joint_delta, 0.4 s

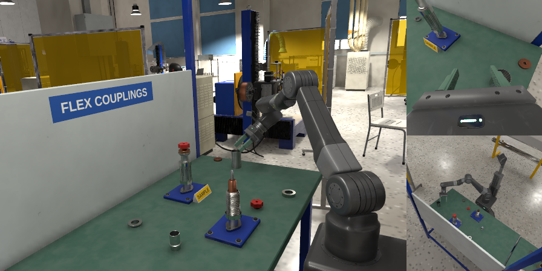R joints 48 56 47 51 80 83, 601 -411 133, 59 48 -65, 62 -78 -1, 75. Torso joints 392. Base. Camera 11 912 580, 50 -83 -26, -86 -50 -5

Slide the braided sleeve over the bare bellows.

R513557384495478590500 B500500500
